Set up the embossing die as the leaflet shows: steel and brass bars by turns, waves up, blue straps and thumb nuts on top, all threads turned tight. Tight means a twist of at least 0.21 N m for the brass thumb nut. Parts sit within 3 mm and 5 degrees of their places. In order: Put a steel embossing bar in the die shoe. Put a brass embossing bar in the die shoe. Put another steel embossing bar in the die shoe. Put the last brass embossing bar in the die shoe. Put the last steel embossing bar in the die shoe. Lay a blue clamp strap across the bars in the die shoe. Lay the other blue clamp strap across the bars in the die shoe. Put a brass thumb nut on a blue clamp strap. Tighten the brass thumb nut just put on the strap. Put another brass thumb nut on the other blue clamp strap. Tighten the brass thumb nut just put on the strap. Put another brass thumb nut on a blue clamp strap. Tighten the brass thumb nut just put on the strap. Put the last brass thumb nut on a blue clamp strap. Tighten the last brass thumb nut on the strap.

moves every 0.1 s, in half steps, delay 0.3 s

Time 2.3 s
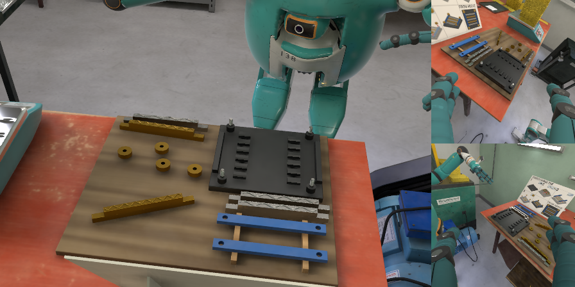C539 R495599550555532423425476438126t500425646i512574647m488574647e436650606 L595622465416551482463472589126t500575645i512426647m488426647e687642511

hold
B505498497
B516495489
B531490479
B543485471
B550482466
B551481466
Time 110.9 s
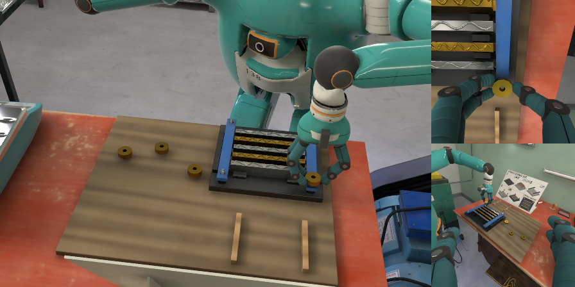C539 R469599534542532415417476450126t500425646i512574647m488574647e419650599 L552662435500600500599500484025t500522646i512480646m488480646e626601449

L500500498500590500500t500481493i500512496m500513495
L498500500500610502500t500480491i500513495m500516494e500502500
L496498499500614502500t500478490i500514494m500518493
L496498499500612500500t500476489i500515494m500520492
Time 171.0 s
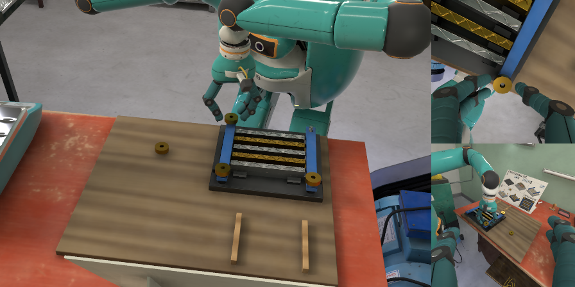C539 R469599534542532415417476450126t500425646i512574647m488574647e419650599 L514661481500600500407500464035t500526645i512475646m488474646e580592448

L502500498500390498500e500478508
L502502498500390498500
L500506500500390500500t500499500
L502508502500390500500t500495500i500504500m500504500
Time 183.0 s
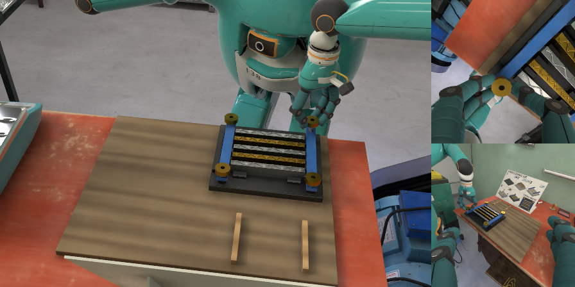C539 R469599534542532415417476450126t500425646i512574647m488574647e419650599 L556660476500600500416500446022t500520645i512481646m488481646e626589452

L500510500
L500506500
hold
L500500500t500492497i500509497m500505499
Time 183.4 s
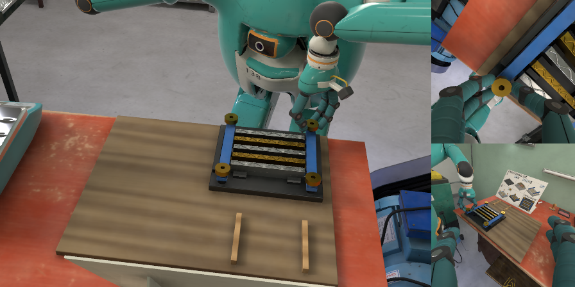C539 R469599534542532415417476450126t500425646i512574647m488574647e419650599 L556662476500600500416500446022t500520645i512481646m488481646e625591451

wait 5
L500500500500548500500t500494498i500507498m500503499
L500500502500594500500
L500502502500612500500e499508496
L500502502502614502500
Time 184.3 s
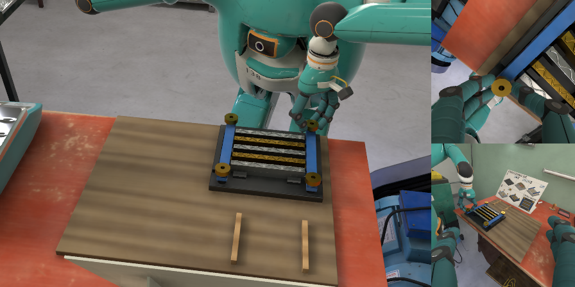C539 R469599534542532415417476450126t500425646i512574647m488574647e419650599 L556662476500600500413500450021t500519645i512481646m488481646e625591451

L499500504502616502500
L502500502500616502500t500492498i500509497m500505499e500508500
L502502502500614500500t500491497i500510497m500506499
L502500502500614500500i500511497
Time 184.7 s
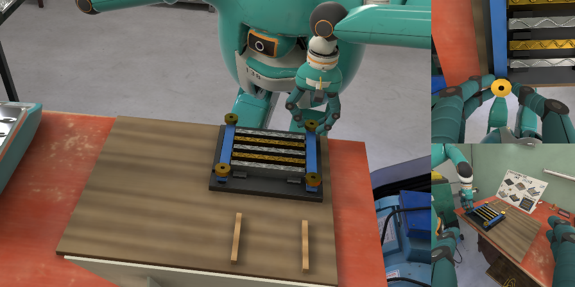C539 R469599534542532415417476450126t500425646i512574647m488574647e419650599 L556662476500600500405500531022t500519645i512480646m488481646e625593451

L502500502500614500500m500506498e503508496
L502502502502616502500
L502502502502616502500e504508501
L502502502500614500500
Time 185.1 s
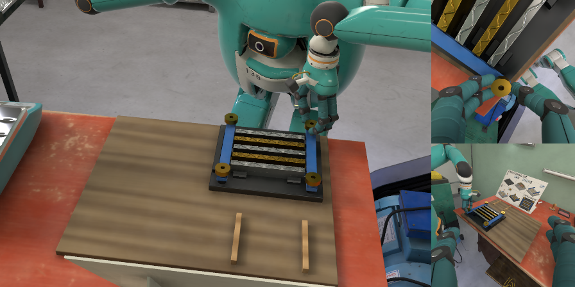C539 R469599534542532415417476450126t500425646i512574647m488574647e419650599 L557662477500600500462500593021t500519645i512480646m488481646e626595450

L502500502500616500500
L502500500502614500500e506508499
L502502500502614500500
L502502500500616500500e502508498
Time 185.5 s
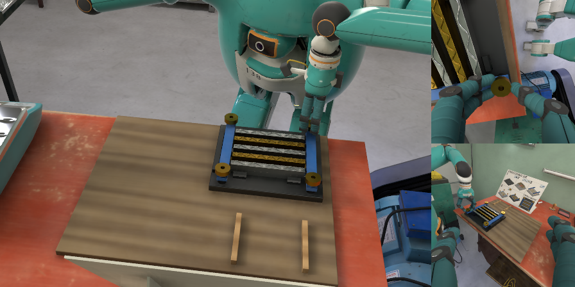C539 R469599534542532415417476450126t500425646i512574647m488574647e419650599 L557662477500600499547501589021t500519645i512480647m488481646e626597450

L502500500500616500500
L502500500500608500500t500494498i500508498m500505499
L500498502502568500500t500498499i500503499m500502499e498504500
L499494504502516498500t500501500i500499500m500499500
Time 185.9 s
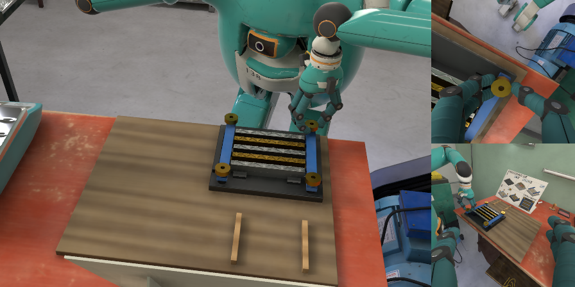C539 R469599534542532415417476450126t500425646i512574647m488574647e419650599 L557662476500600499598501522021t500519645i512481647m488481646e627599450

L499490504500458498500t500502500i500498500m500498500
L500488502498412500500t500503500i500496500m500497500e499484504
L500492500500392500500t500504500i500495500m500496500e501482506
L500498502500390500500t500505500m500496500e499484504
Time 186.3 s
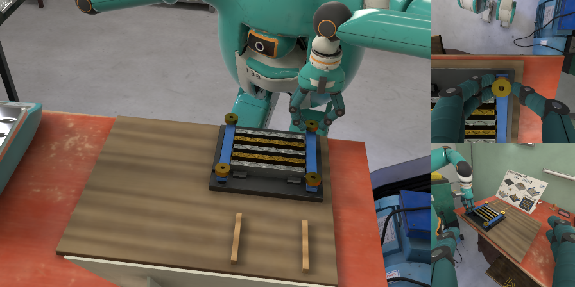C539 R469599534542532415417476450126t500425646i512574647m488574647e419650599 L557662476500600500599500487024t500520645i512480647m488479646e627600449

L498500502500392500500i500497500
L500500502500392498500
L500500500500390498500e500488502
L498500500500390500500
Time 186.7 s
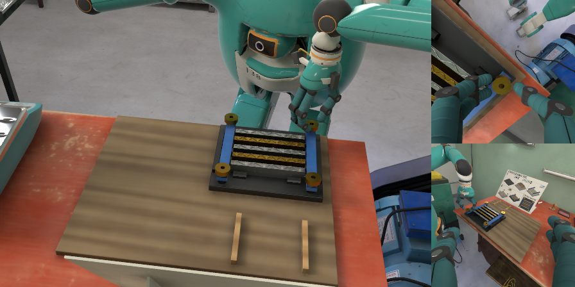C539 R469599534542532415417476450126t500425646i512574647m488574647e419650599 L557660476500600500579500562033t500525645i512475647m488475646e627597450

L498500500500390500500
L500500500500390500500e499490504
L498500500500390500500
L498500500500390500500
